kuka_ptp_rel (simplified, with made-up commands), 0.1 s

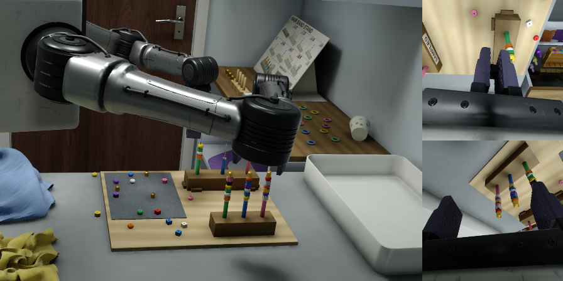R joints 84 45 -93 110 83 -85 20, 491 -199 247, 0 0 -100, -70 71 0, 94. L joints 63 32 -76 111 68 -97 55, 455 100 196, 0 0 -100, 33 94 0, 10. Torso joints 409. Base. Camera -179 -1295 831, 41 82 -39, 91 -40 11

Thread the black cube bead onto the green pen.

L: PTP_REL {A1 -1.35, A2 -0.54, A3 -1.70, A4 0.55, A5 -2.17, A6 1.27, A7 -2.13}
L: GRIP(7.8)
